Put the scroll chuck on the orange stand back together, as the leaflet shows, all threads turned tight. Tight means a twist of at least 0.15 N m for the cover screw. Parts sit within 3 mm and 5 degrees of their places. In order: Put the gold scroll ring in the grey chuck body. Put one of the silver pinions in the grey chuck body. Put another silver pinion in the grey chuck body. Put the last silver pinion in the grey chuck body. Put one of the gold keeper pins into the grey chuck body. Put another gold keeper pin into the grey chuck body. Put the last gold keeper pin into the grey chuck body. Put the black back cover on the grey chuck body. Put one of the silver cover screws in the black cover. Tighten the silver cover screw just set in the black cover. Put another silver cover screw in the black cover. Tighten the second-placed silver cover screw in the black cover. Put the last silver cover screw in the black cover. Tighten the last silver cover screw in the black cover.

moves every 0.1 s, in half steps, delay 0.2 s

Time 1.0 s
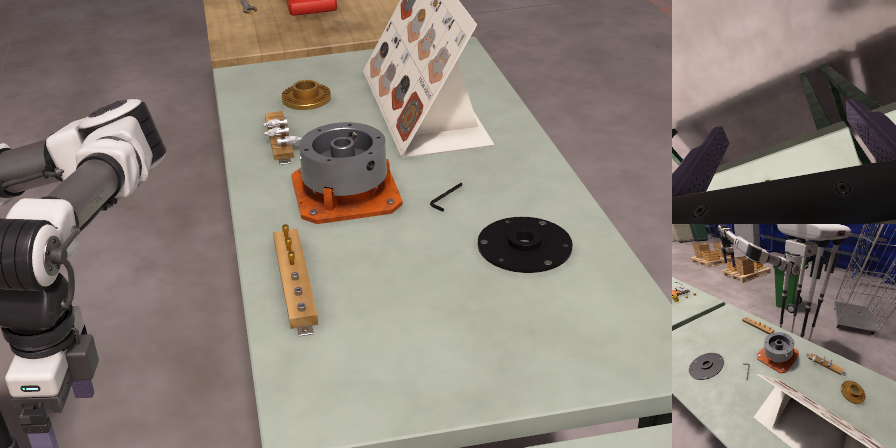C533 R418686439501600500503500600110e423645527

hold
B501501500
B503505500
B505511500
B508516500
B510521500
B513525500
B515530500
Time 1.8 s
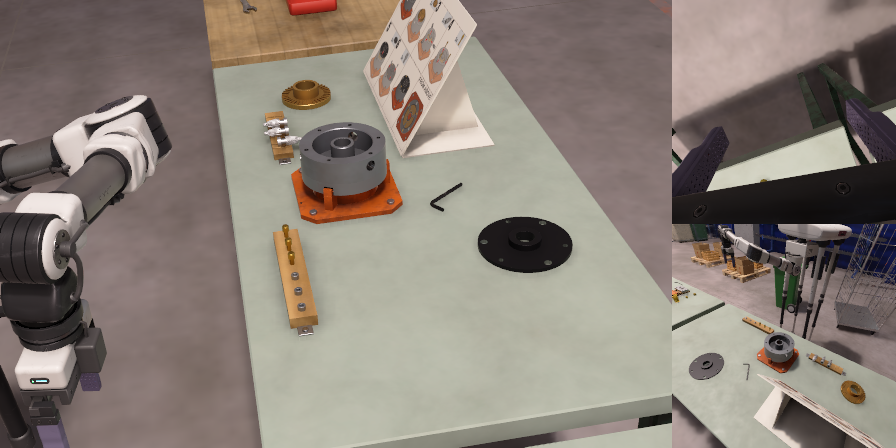C533 R421686444501600500503500600110e426645534

B517533501
B518537501
B520539501
B521541500
B521542500
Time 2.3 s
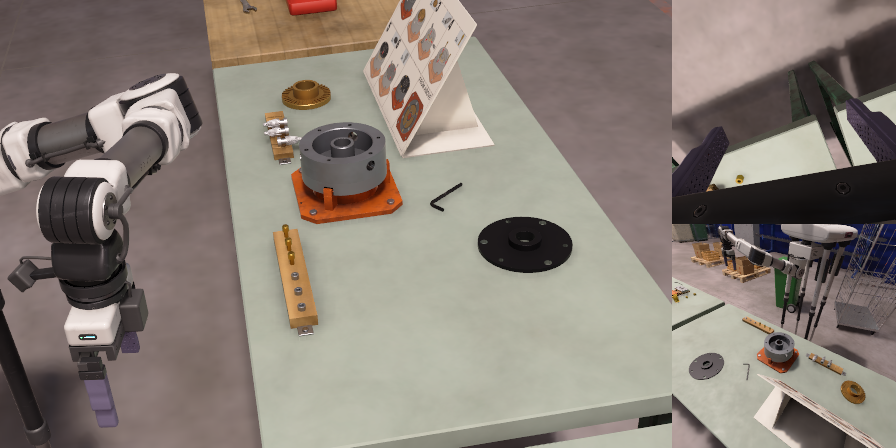C533 R430686461501600500503500600110e436645552

B521543500
B522543500
B522543501
B521541501
B519539500
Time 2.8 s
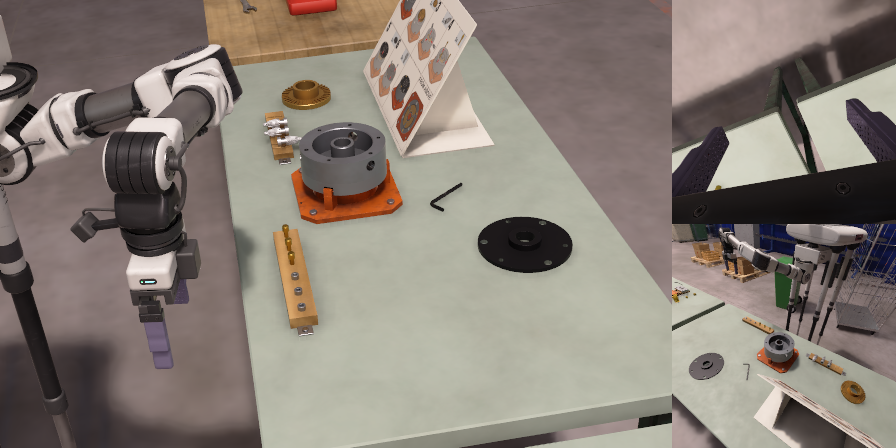C533 R442685484501600500502500600110e448645575

B518536500
B517534500
B515530501
B513526500
B511521500
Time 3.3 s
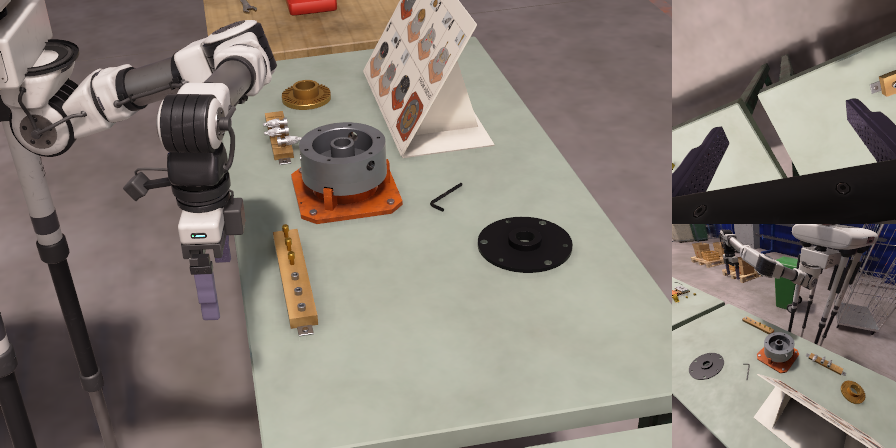C533 R453686504501600500502500600110e458645594

B508516500
B505511500
B503506500
hold
hold
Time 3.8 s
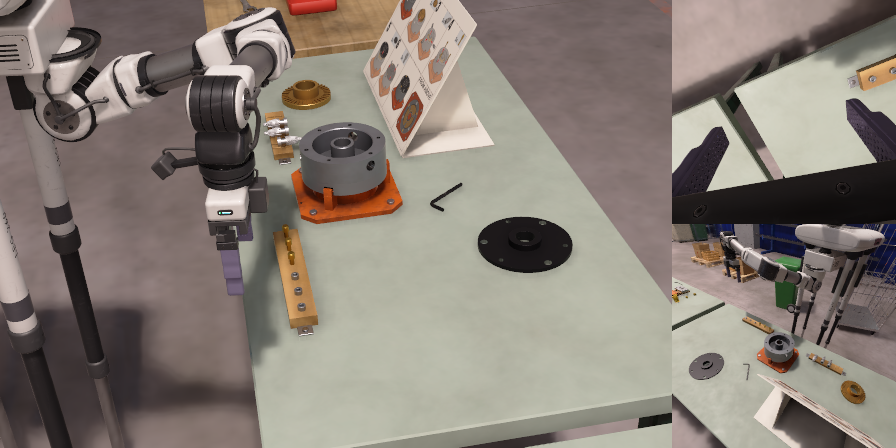C533 R458686513501600500502500600110e462645602

hold
hold
hold
hold
hold
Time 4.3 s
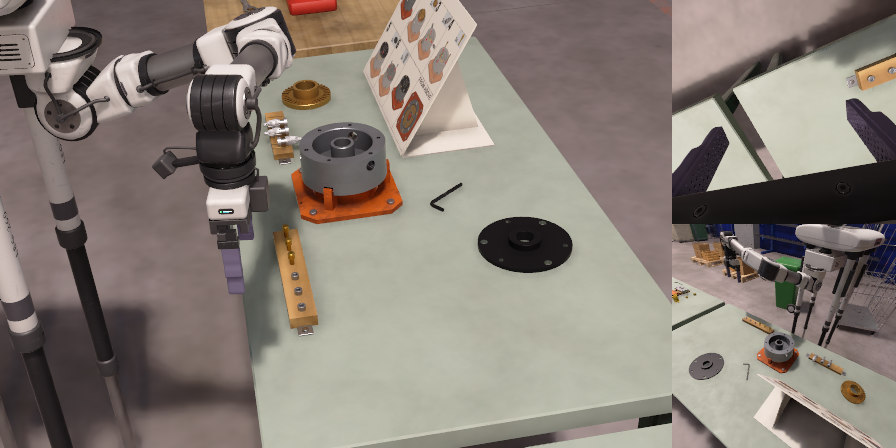C533 R458686513501600500502500600110e462645602

R503500530500496500500
R504500561500492500476
R506504589500490500500
R506512600500488500500
R507516606500486500500
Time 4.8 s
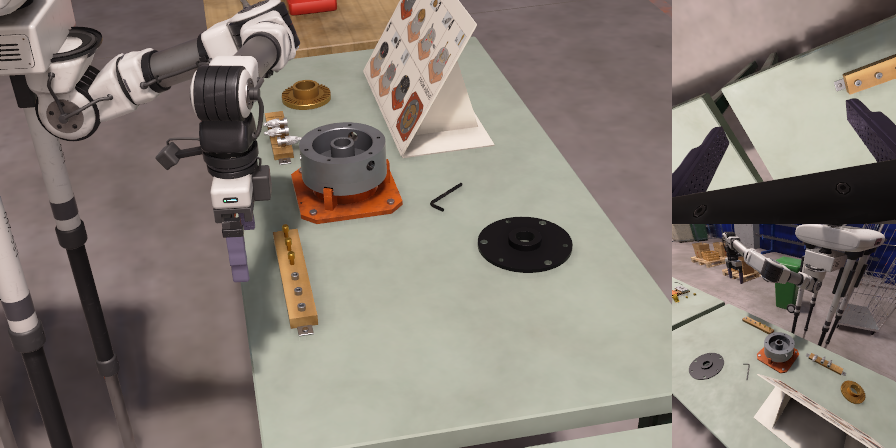C533 R459686524501600500498500600110e464644613

R508518609502486501500
R508518609502486501500
R507518606502486501500
R507518606500486500500
R506518607500486500500
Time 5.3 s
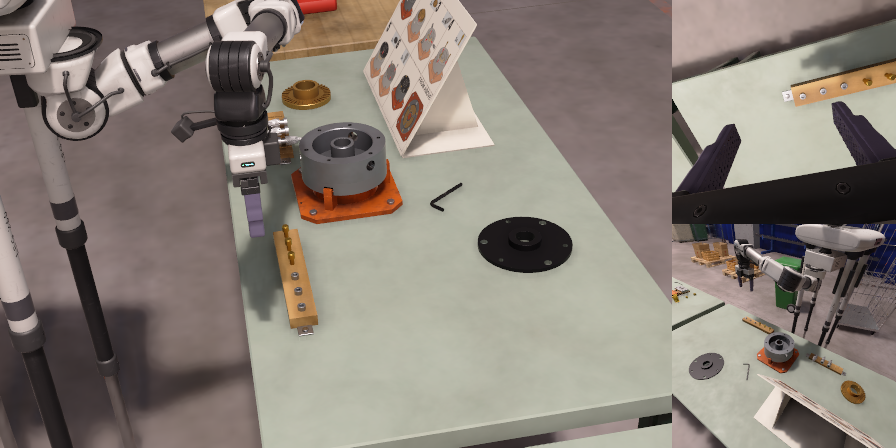C533 R460691556501600500483500599086e463647642

R508518609502486501500
R508516609502486501500
R506518607502486501500
R506518607502486501500
R507518606500488500500e427506598
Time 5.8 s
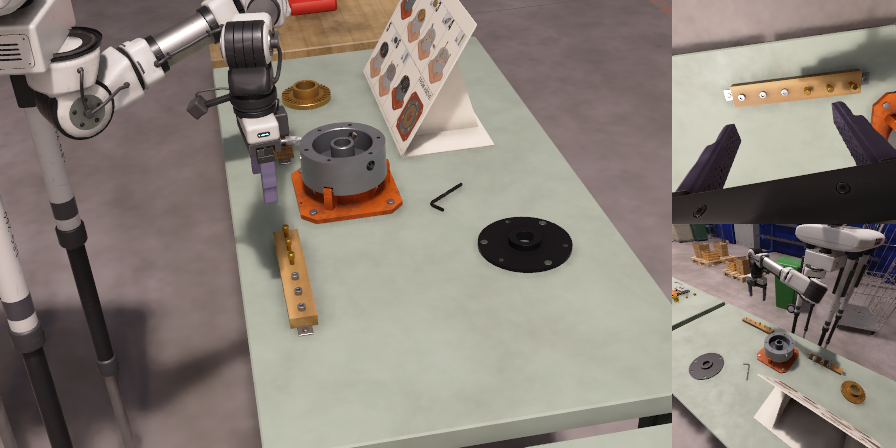C533 R461695582501600500472500596086e453653671

R507518606500488500500e413490594
R506516607502486501500e412498584
R506516607502486501500
R507518606500486500500
R507518606500486500500e411524560
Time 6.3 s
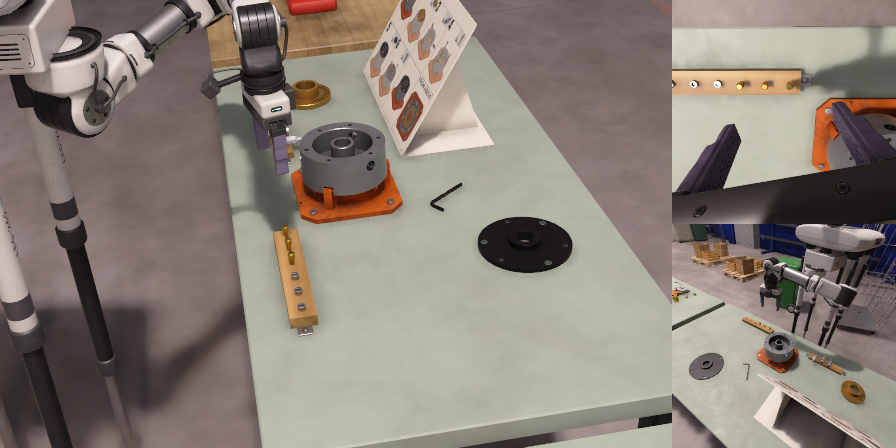C533 R462700611500600500460501592086e431656695

R507516606502486501500e402496552
R507516606502486501500e402494543
R506518607503486499500e408510537
R507518606500486500500
R507518606500486500500
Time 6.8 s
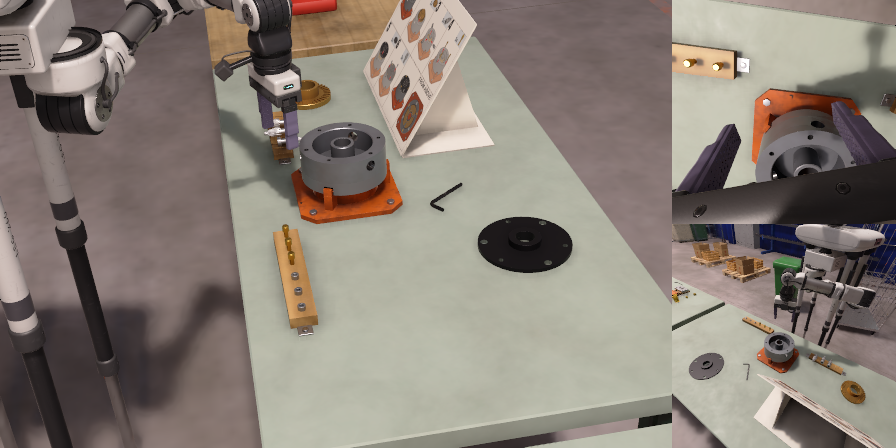C533 R463705639500600500449500586086e405659708

R506518607502486501500
R506518607503488499500
R507518606501486498500
R507516606500486500500
R507516606502486501500
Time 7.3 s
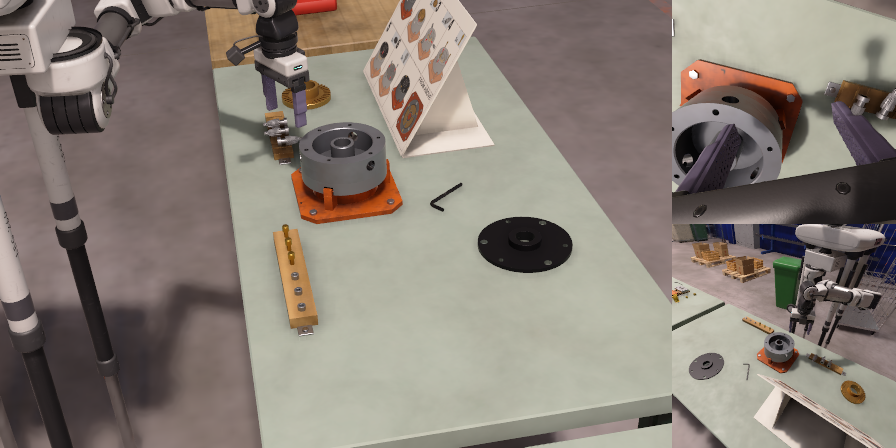C533 R464710668501600500439501579086e386666712

R507518606502486501500
R507518606500486500500
R507518606500486500500
R507516606501486498500
R507518606503488499500
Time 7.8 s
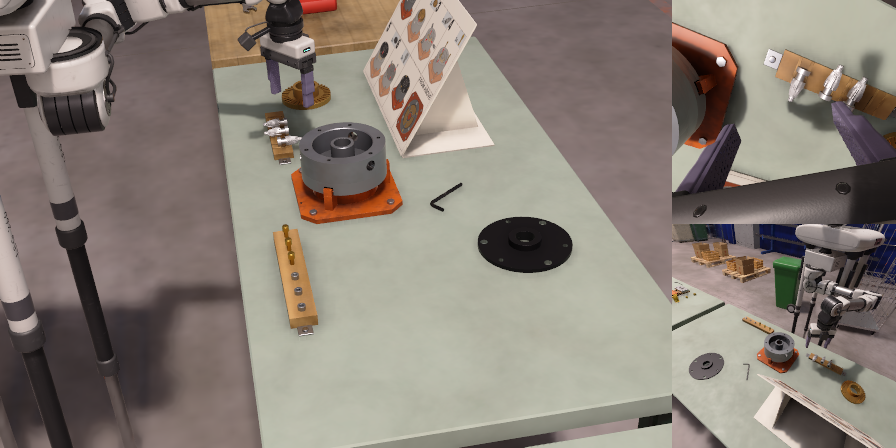C533 R466715697500600499429500570086e378670713

R507518606502486501500
R507518606500486500500
R507518606501486498500
R508518604501486498500
R510518605500486500500
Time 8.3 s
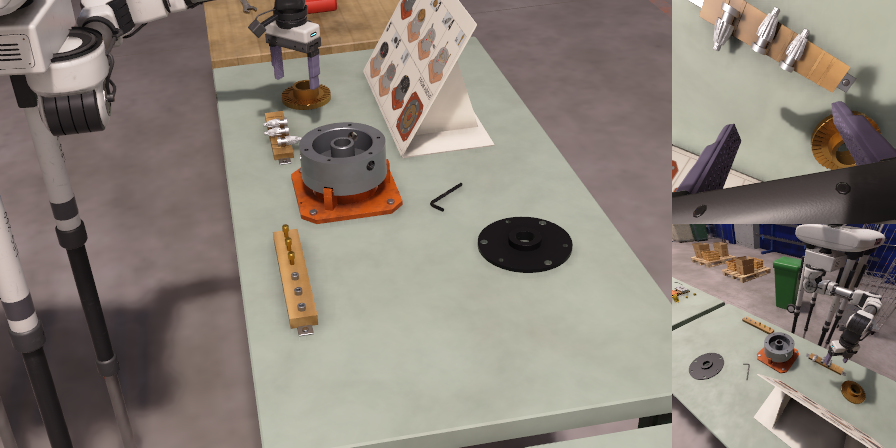C533 R466719726500600499421500561086e378672713

R510518605500488500500
R510518598503488499500
R507510561503492499500
hold
R502498501
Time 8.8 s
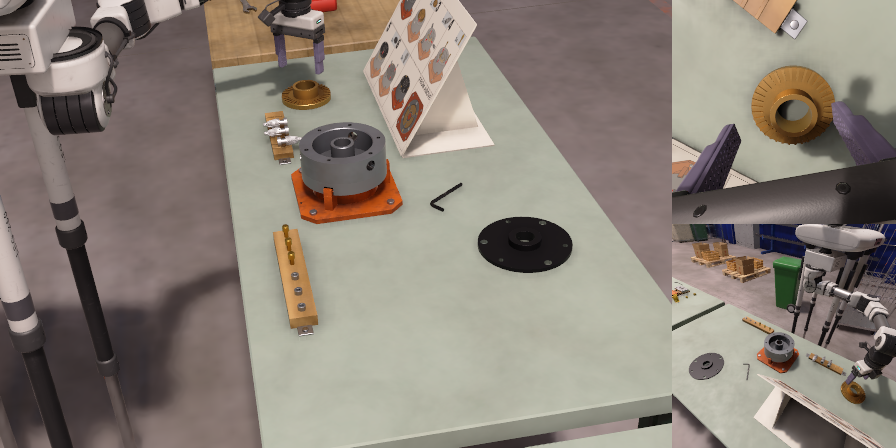C533 R467724751500600499415500552086e386673713

hold
R502504501
R504518505
R504536509
R504548512
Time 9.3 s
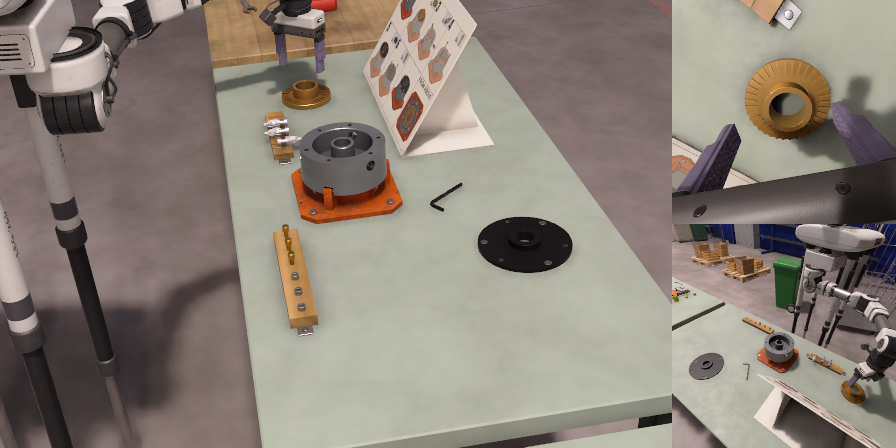C533 R468725752500600500415500552086e387673713

R505554510
R504550505
R501542503
R500524500
hold
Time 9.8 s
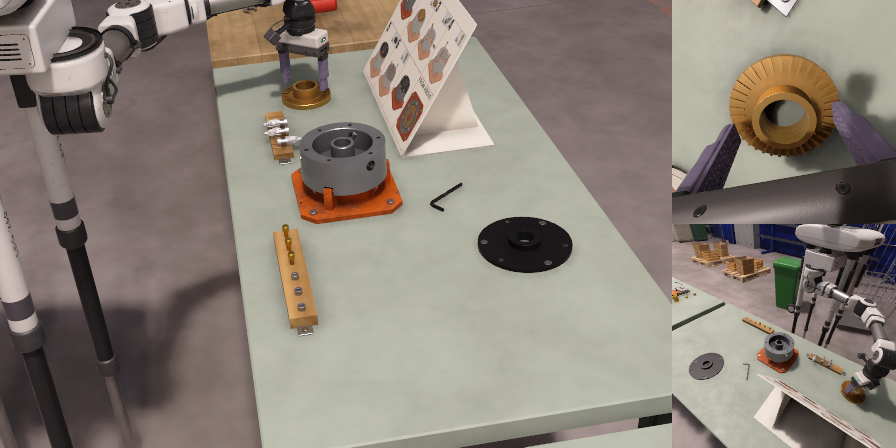C533 R468738754500600500415500552086e388679713

R500500500
R500500500500500500460
R500500500500500500460
R500500500500500500460
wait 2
R500500500500500500460
R500500500500500500460
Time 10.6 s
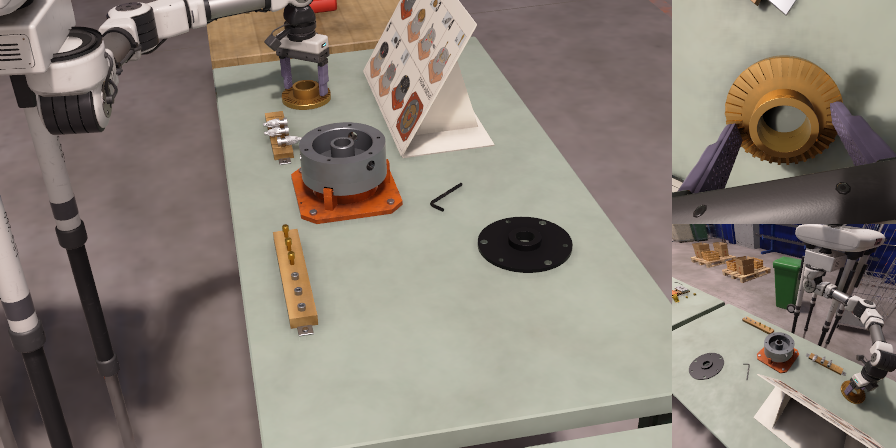C533 R468739754500600500415500552069e388680712

R500500500500500500490
R500500500500500500490
R500500500500500500490
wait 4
R503472492
R504442479
R510422454
R511420429
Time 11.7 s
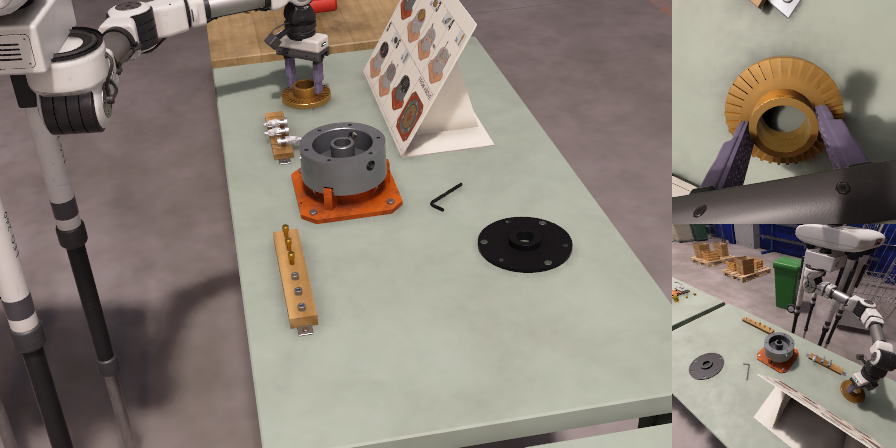C533 R469734752500600500415500552058e388677713

R516438411e490482501
R517456405e493492500
R518466400e500492500
R518466400e506486499
R517466397
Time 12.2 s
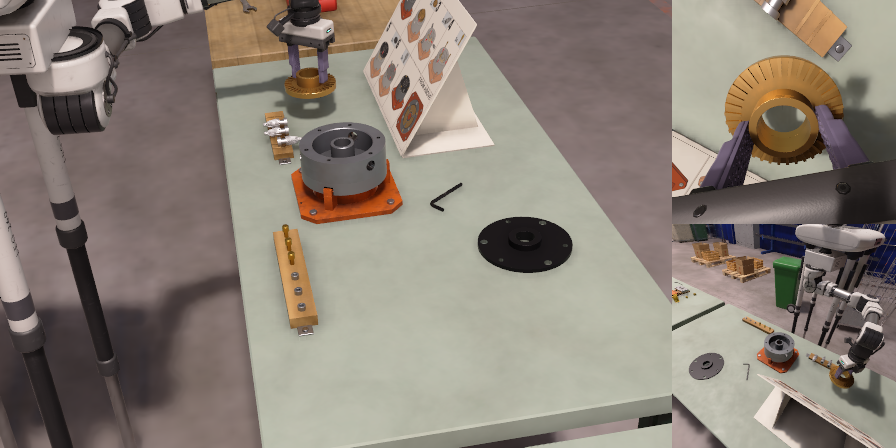C533 R474721729500600500414500552058e385673713

R519466398500500500500
R519466398
R518468400
R518466400
R520466400
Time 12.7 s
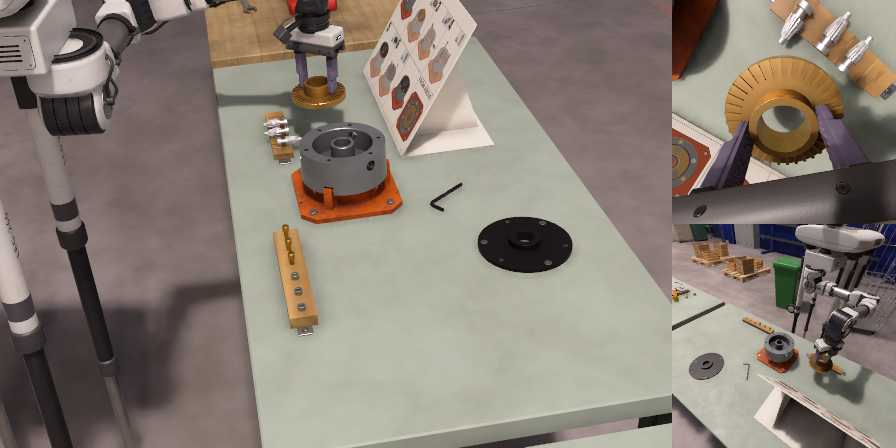C533 R479715702500600500414500552058e390669712

R519468398
R518468400
R518468400
R518468400
R517472397
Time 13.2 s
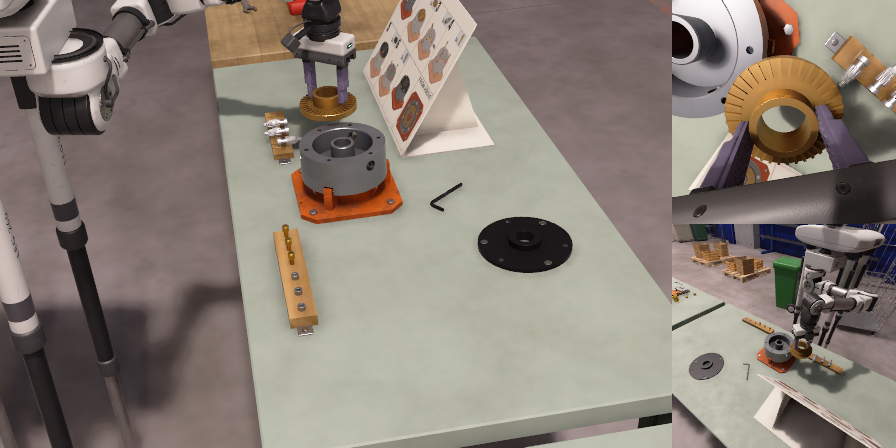C533 R485708675500600500414500552058e402664709

R517480402
R515498420
R510516443
R504514472
R500500493
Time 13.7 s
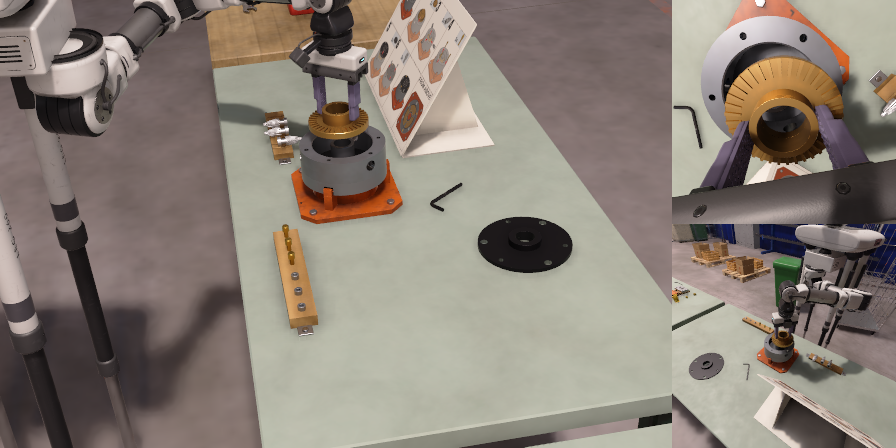C533 R489707652500600500414500552058e416661704

hold
hold
hold
hold
R503504499
R504516500e507516500
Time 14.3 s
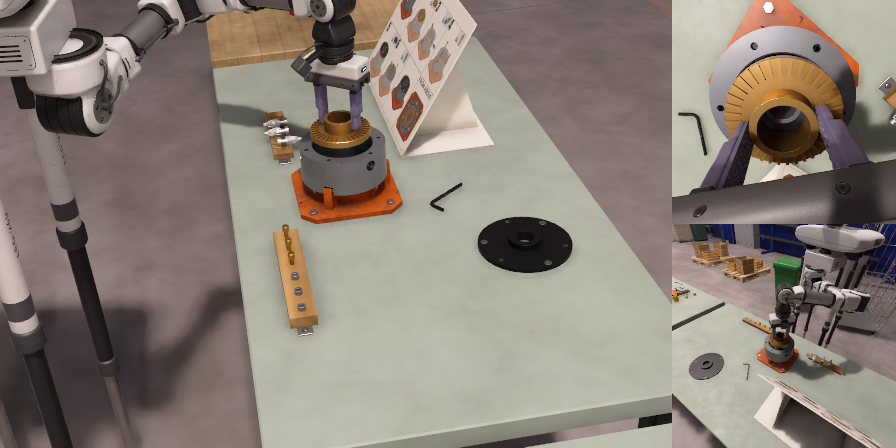C533 R489708651500600500414500552058e417661704

R503516499
R500510500
R498506499
R498506499
hold
